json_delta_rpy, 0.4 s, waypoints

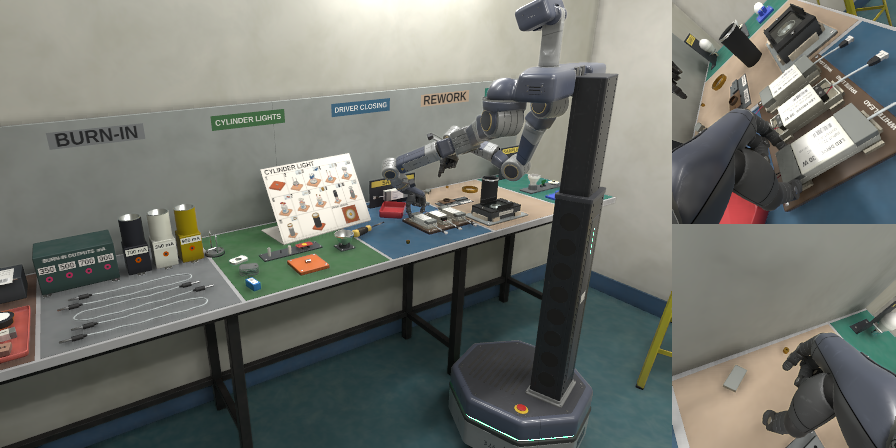R 581 -354 117, 24 7 -97, 29 -96 0, 37, tips 15 11 124, 15 82 126, 7 44 74, -10 40 66, -22 39 60. L 486 22 41, -1 -3 -100, 35 94 -3, 24, tips 15 -19 124, 15 -72 125, 7 -45 63, -10 -43 56, -22 -42 51. Base. Camera -512 1675 733, 61 -70 -36, -76 -65 -3

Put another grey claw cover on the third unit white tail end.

{"right": {"position": {"x": 52.6, "y": -3.7, "z": -22.4}, "thumb": {"thumb_x": -0.4, "thumb_y": 0.5, "thumb_z": 0.0}, "index": {"index_x": -0.1, "index_y": 0.2, "index_z": 0.0}, "middle": {"middle_x": 0.0, "middle_y": 0.1, "middle_z": -0.2}, "ring": {"ring_x": -0.2, "ring_y": -0.3, "ring_z": 0.5}, "little": {"little_x": 0.5, "little_y": 0.0, "little_z": -0.6}}, "left": {"position": {"x": 0.0, "y": 0.3, "z": -1.4}, "rotation": {"roll": 0.1, "pitch": 0.0, "yaw": 0.0}, "grip": 0.29, "thumb": {"thumb_x": 0.1, "thumb_y": 3.2, "thumb_z": -0.1}, "index": {"index_x": 0.4, "index_y": -3.2, "index_z": 0.1}, "middle": {"middle_x": 0.0, "middle_y": 0.5, "middle_z": 0.2}, "ring": {"ring_x": -0.2, "ring_y": 0.6, "ring_z": -0.2}, "little": {"little_x": 0.4, "little_y": 0.4, "little_z": 0.5}}, "base": {"forward": -0.1, "left": -0.1, "turn_left": 0.0}}
